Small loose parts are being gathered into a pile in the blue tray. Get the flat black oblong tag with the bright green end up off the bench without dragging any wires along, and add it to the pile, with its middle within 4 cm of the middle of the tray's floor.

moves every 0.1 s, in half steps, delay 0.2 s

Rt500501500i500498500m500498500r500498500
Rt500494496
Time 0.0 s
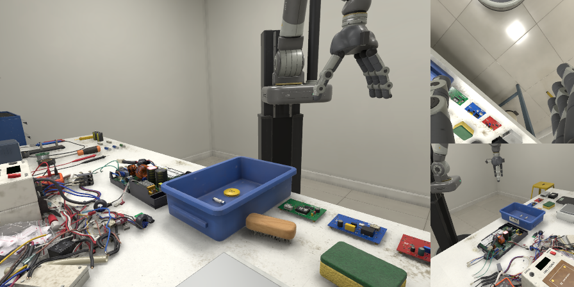C513 R598510433500600500600500499152t500408676i530590678m500590678r470590678e588389516

Rt500494496i500481506m500481506r500481506
Rt500496496i500481505m500481505r500481505
Rt500500499i500481505m500481505r500481505
Rt500502500i500480503m500480503r500480503
Rt500505501i500480502m500480502r500480502
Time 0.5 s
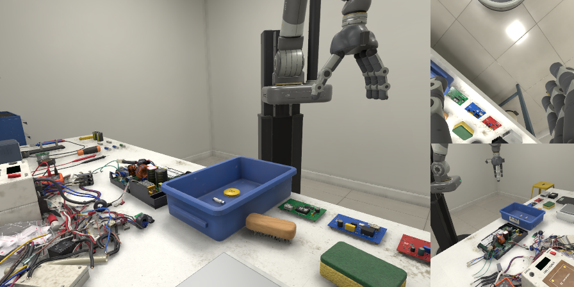C513 R597510433500600500600500499149t500404673i530576682m500576682r470576682e588389516

Rt500505501i500480501m500480501r500480501
Rt500508502i500480500m500480500r500480500
Rt500511502i500481499m500481499r500481499
Rt500513502i500481498m500481498r500481498
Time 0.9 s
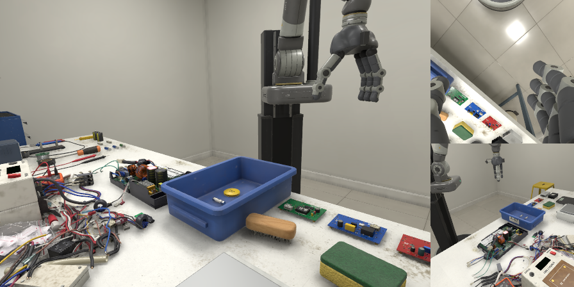C513 R597510433500600500600500499122t500408673i530553685m500553685r470553685e588389516

Rt500515501i500481497m500481497r500481497
Ri500481496m500481496r500481496
Ri500482495m500482495r500482495
R493500499i500486496m500482494r500482494
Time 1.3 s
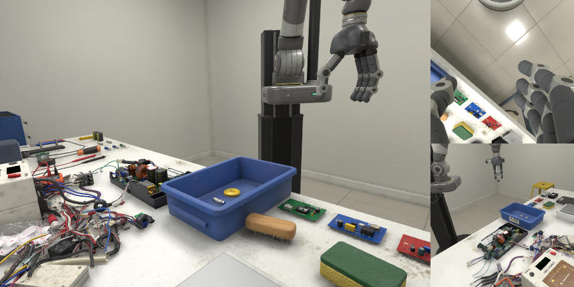C513 R598510433500600500600500499087t500420676i530530684m500530684r470530684e588389516

R482502496499502501500i500492497m500483493r500483493
R463506491499506501500m500483492r500483492
R443508489497510503500m500484491r500484491
R422510484494514503500m500484491r500484491
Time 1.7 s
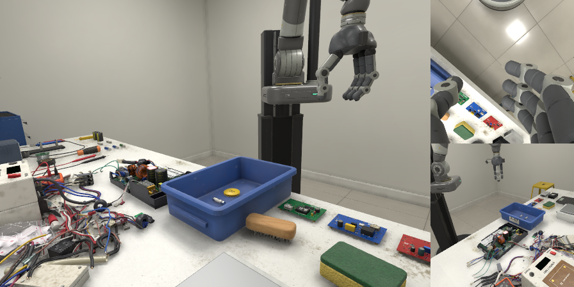C513 R596510432500600500600500498058t500427676i530512679m500508677r470508677e588389516

R408512481494518503500m500487491r500487491
R398512480493520504500m500490492r500490492
R395514477492520506500m500494493r500494493
R395514480492522506500m500496494r500496494
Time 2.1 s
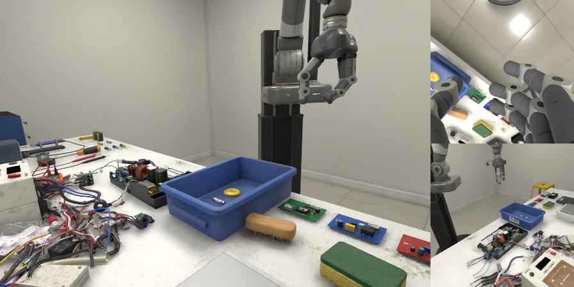C513 R579512428498600497599502488038t500427676i530511678m500489666r470489666e584390514

R397512479492522506500m500497494r500497494
R397514479492524506500m500497494r500497494
R395514477490524504500m500497494r500497494
R394516479487524504500m500498494r500498494
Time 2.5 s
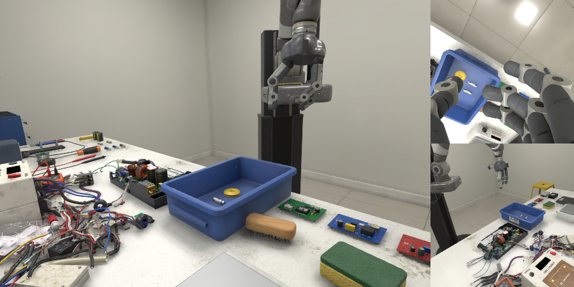C513 R556515423493599492596504471032t500427676i530511678m500482658r470482658e579393510

R395516480487524504500m500498494r500498494
R398516480489524506500m500498494r500498494
R398518477487526504500m500498494r500498494
R398520477487526504500m500498494r500498494
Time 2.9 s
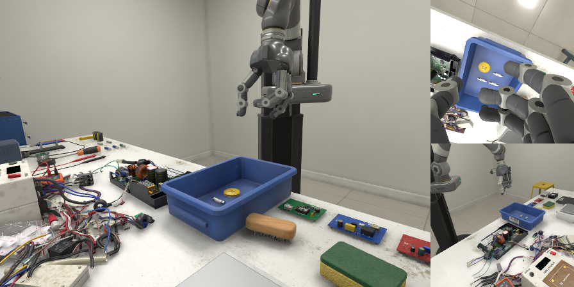C513 R533519418489598486588503454028t500427676i530511678m500479650r470479650e572397504

R397520479487524504500m500499494r500499494
R397522479486524503500m500499494r500499494
R398524480487524501500m500499494r500499494
R398524480487522501500m500499494r500499494
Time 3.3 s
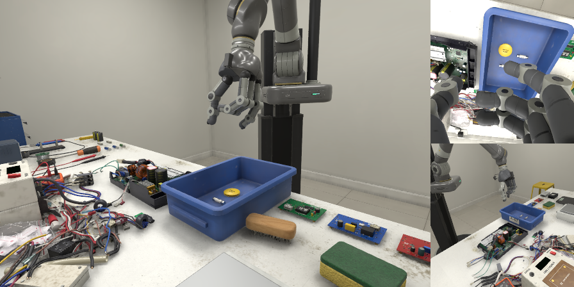C513 R509523412483596480578501437026t500427676i530511678m500477643r470477643e563403498

R400526479486520503500m500500494r500500494
R401528477484520501500m500500494r500500494
R401528477486520500500m500500495r500500495
R401528477487520501500
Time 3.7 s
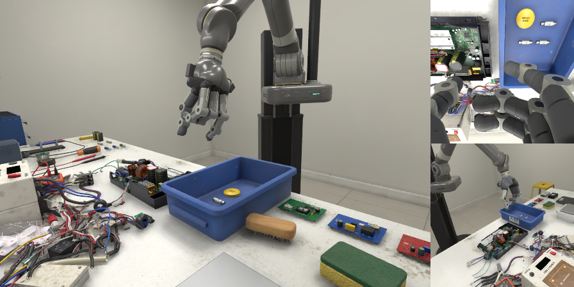C513 R486529407478594475565495425025t500427676i530511678m500476635r470476635e552413493

R401530477487518501500
R411530479490514501500
R425526484492510500500
R446520486494506500500t500499500
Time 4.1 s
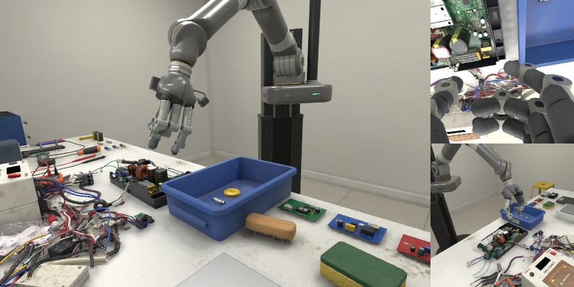C513 R464535402474592470553488416025t500428676i530511678m500476630r470476630e540426488

R465512490
R483506494t500503500
Rt500504499
hold
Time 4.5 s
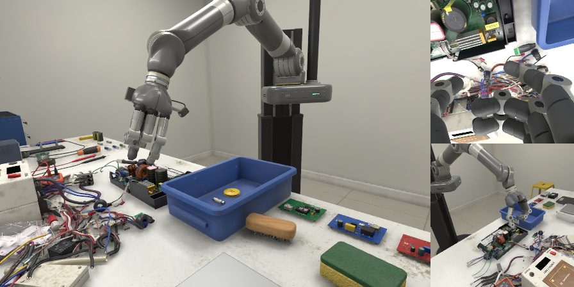C513 R451540399473591468549485414025t500428675i530511678m500476630r470476630e532438486

R501500499t500503499
Rt500504499
R501502493
R506506483
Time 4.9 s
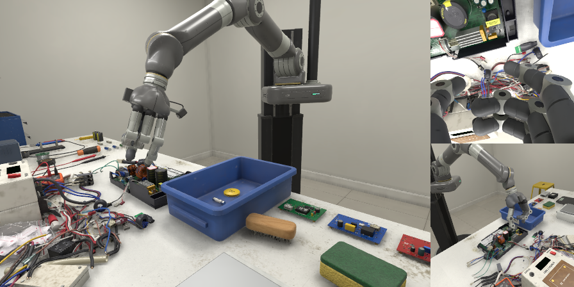C513 R450540399473591468549484414021t500432675i530511678m500476630r470476630e532438486

R511514466
R516524448
R521530431
R524534419499502501500
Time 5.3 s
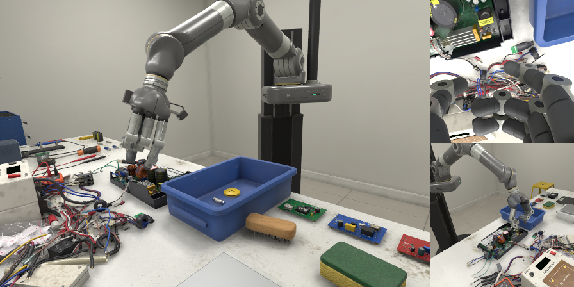C513 R451542395473591468549484414017t500435674i530511678m500476630r470476630e532442484

R523540424
R519548439500502500500
R510554462
R504554482
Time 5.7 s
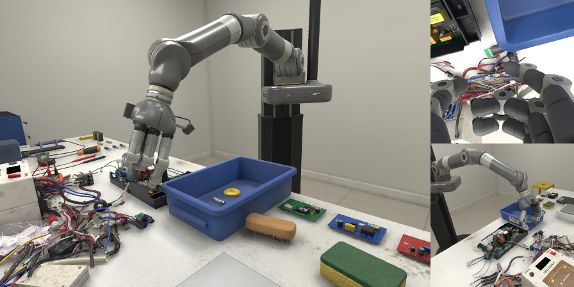C513 R457550378473591468548484414017t500435674i530511678m500476630r470476630e535460475

R501546493
R499538499
R499530499
R499518499
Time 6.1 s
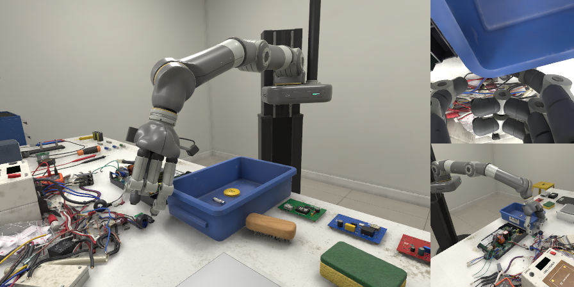C513 R458561373472591469548485413017t500435674i530511678m500476630r470476630e534479473

R500508500
hold
Ri500500501
hold
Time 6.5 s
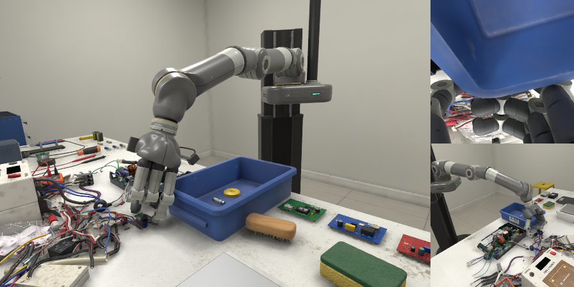C513 R458565373472591468548484413017t500435674i530511678m500476630r470476630e534484474

Rt500498500
Rt500511500
Ri500492495
Rt500511500i500491495
Rt500508499i500490494
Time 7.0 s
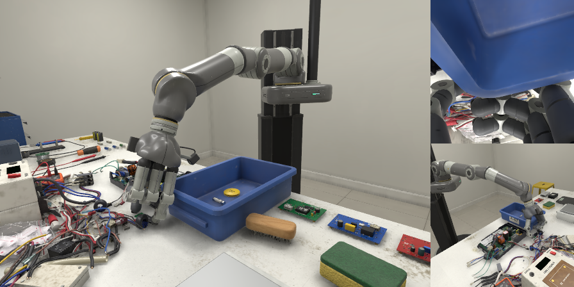C513 R458565373473591468548484414014t500439674i530510678m500476630r470476630e534483474

Ri500492495
Ri500493495
Rt500504499i500493495
Ri500494495
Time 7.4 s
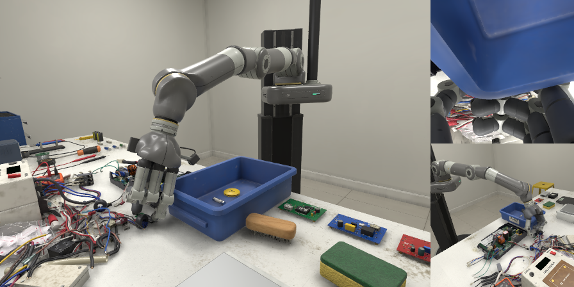C513 R458566373472591468548484413007t500446673i530504674m500476630r470476630e534483474

Ri500494496
Ri500494498
Ri500494499
hold
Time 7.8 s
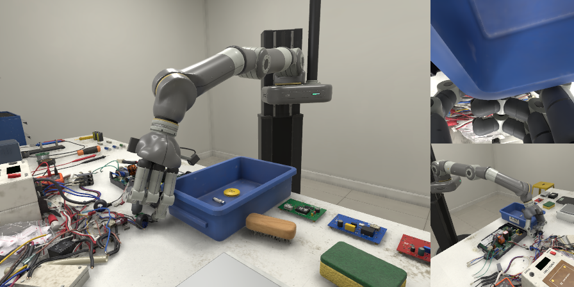C513 R458566373472591468548485413007t500445673i530504672m500476630r470476630e534484473

hold
R500496500
R500490500
R499476499
